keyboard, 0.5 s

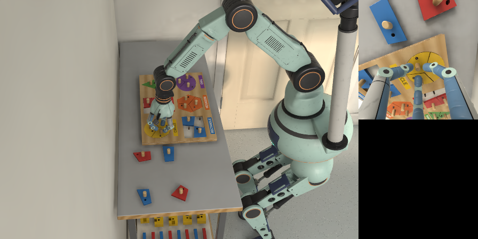R -59 1150 1221, -7 100 6, -71 -9 70, 24, tips 0 -20 147, 17 10 147, -17 10 147. Base. Camera 1952, 1 67 74, 100 -1 0

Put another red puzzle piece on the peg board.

> a19 r20 s26 q15 l1 z6
